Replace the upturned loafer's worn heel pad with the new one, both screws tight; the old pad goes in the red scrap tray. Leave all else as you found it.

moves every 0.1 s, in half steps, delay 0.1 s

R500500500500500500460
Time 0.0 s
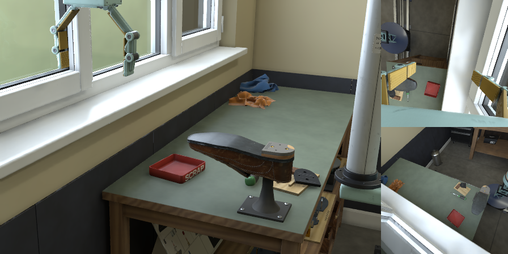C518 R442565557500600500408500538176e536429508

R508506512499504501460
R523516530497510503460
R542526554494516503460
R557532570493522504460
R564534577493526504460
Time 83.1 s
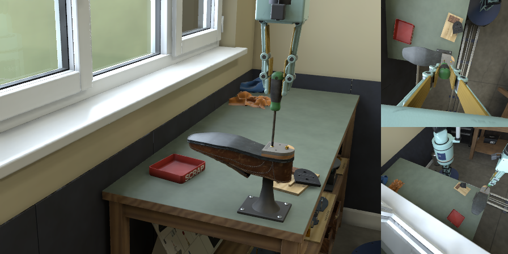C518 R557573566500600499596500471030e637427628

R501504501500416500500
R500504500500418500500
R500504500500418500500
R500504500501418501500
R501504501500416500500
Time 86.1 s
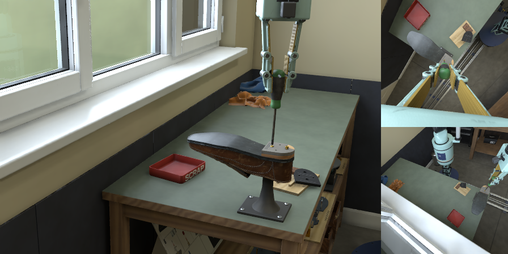C518 R557571566500600500600500500030e638426628

R500500500500582500500
R497500500500582500500
R499498501500580500500
R500500500500580500500
R500500500500580500500
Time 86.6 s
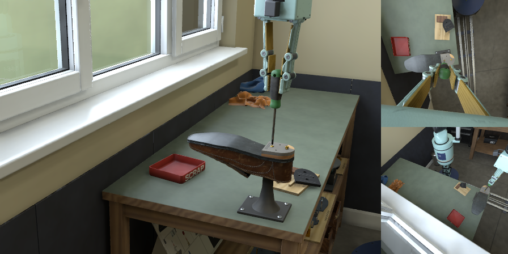C518 R557571566500600500573500431030e638426628

R500500500500582500500
R499498501500582500500
R499498501500582500500
R499500501500582500500
R500500500500580500500
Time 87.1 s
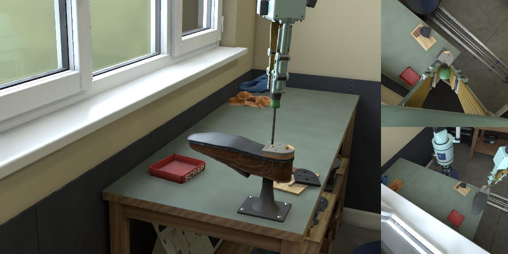C518 R557571566500600500505500400030e638426628

R500500500500580500500
R501500501500582500500
R501500501500582500500
R500500500500580500500
R500498500500580500500
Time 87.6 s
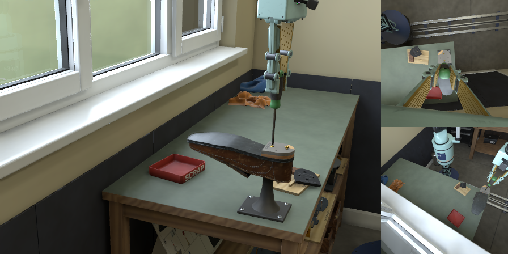C518 R557571566500600500435500424030e638426628

R500500500500582500500
R501500501500576500500
R501500501500548500500
hold
R500498500500502500500
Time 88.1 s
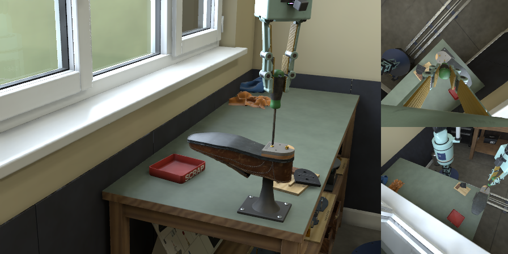C518 R557571566500600500404500473030e638426628

hold
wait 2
R497502500500502500500
R497508500
R500514500
hold
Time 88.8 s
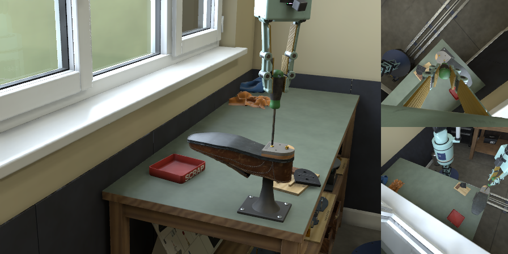C518 R557572566500600500403500474030e637427628

hold
hold
R499504499500466500500
R500504500500432500500
R500504500500418500500
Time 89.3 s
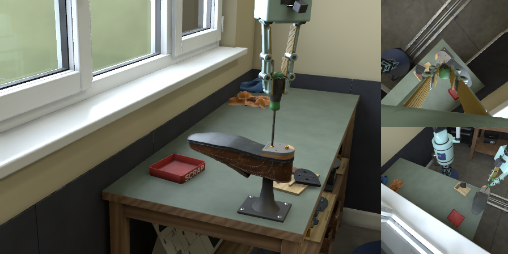C518 R557572566500600500406500465030e637427628

R500504500500418500500
R499504499500418500500
R499504499501416499500
R499504499500416500500
R500504500501418501500
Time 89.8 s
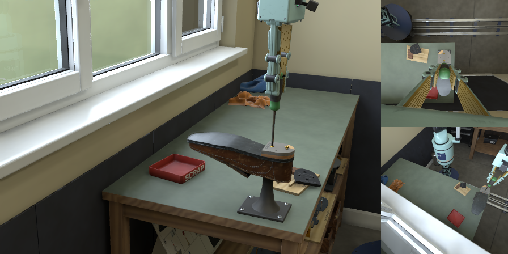C518 R557572566500600500456500410030e637427628

R501504501501418501500
R500504500501418501500
R500504500500418500500
R500504500500418500500
R500504500501416501500
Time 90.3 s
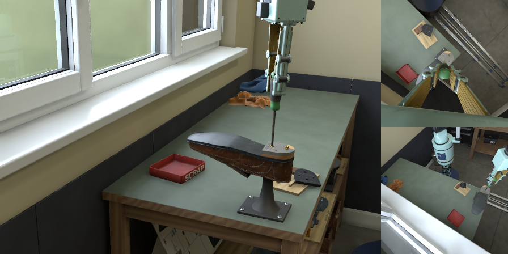C518 R557572566500600499529499404030e637427628

R500504500501416501500
R500504500501418501500
R500504500501418501500
R501504501501416501500
R501504501501418501500
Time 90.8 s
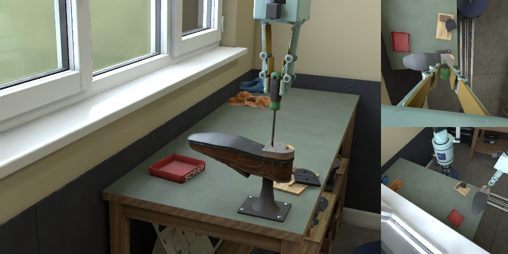C518 R557572566500600499587499450030e637427628

R499504501501418501500
R499504501501418501500
R499504501501416501500
R501504501501416501500
R500504500501418501500
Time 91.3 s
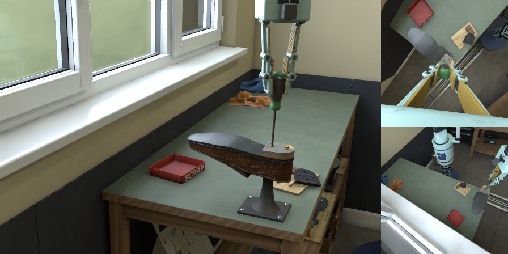C518 R557572566501600500597499524030e637427628

R499504501501418501500
R499504501500418500500
R500504503499418501500
R501504501499416501500
R500504500501416501500
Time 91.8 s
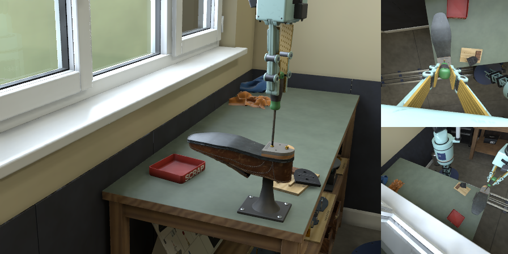C518 R557572566501600500554500584030e637427628

R499504499501418501500
R499504501500418500500
R499504501499416501500
R499504501500422500500
R500496500501452501500
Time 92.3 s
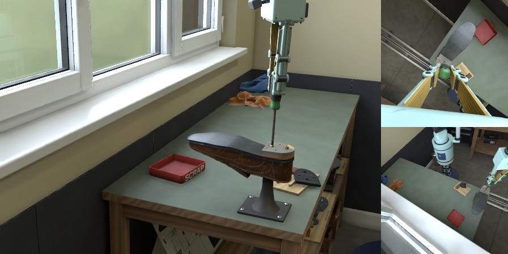C518 R557572566501600500481500598030e637427628

R500490500500488500500
R500490500500530500500
R500496500500564500500
R501500499500580500500
R501498499500580500500
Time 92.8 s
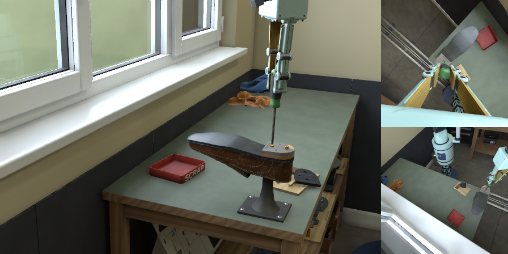C518 R557571566500600500484500599030e638426628

R499498499500580500500
R499500499500580500500
R500500500500580500500
R500500500500580500500
R499500499500582500500
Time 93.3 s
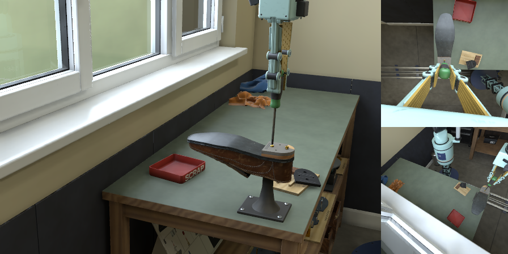C518 R557571566501600500556500583030e638426628

R499500499500582500500
R500500500500580500500
R500498500500580500500
R500498500500582500500
R500500500500582500500
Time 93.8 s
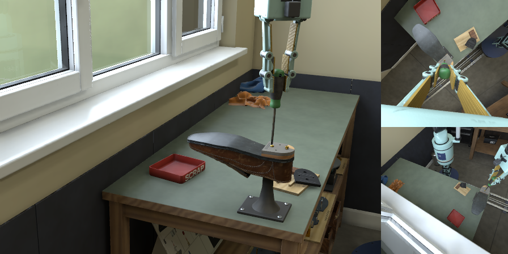C518 R557571566500600500597500523030e638426628

R499500499500582500500
R499500499500582500500
R500500500500580500500
R500500500500580500500
R500498500500580500500
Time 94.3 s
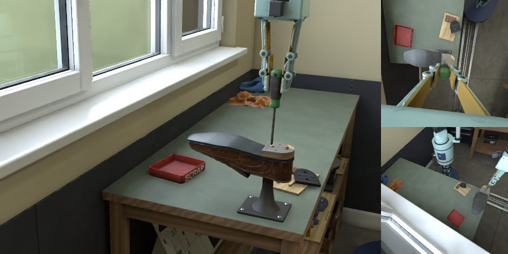C518 R557571566500600500586500449030e638426628

R500498500500582500500
R499500501500582500500
R499500501500582500500
R499500501500580500500
R500498500500580500500
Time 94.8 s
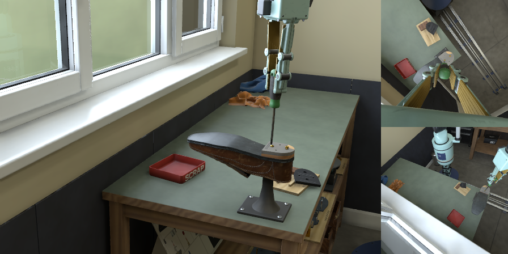C518 R556571566499600500528500404030e638426628

R500500500500582500500
R500500500500582500500
R501500501500580500500
R501500501500580500500
R500500500500582500500
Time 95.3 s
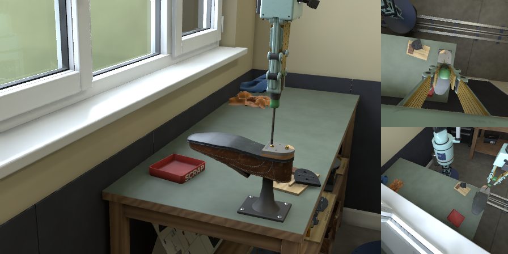C518 R557571566500600500454500411030e638426628

R499500501500582500500
R499498501500580500500
R501498501500574500500
R500500500500548500500
R500500500
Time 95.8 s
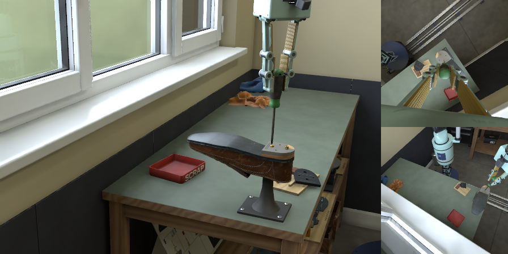C518 R557571566500600501405500470030e638427628

R500500500500502500500
hold
hold
R501500499500502500500
hold
R501506499
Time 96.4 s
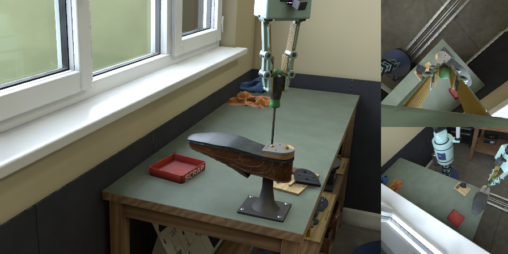C518 R557571566500600501404500473030e638427628

R500512500
R500510500
R500504500
hold
hold
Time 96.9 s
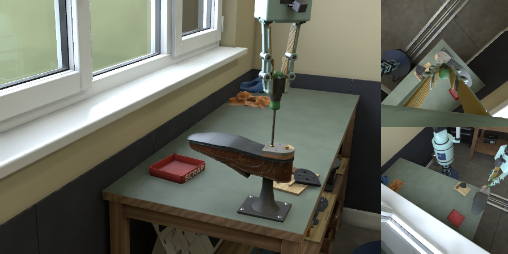C518 R557572566500600500403500474030e637427627

R500504500500466500500
R500504500500432500500
R500504500500418500500
R500504500500418500500
R500504500500418500500
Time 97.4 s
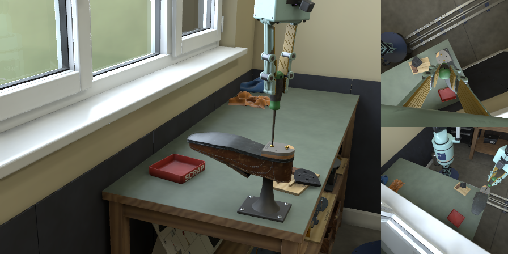C518 R557572566500600500421500439030e637427627

R501504499500418500500
R501504499500418500500
R501504499500416500500
R500504500500418500500
R500504500500418500500
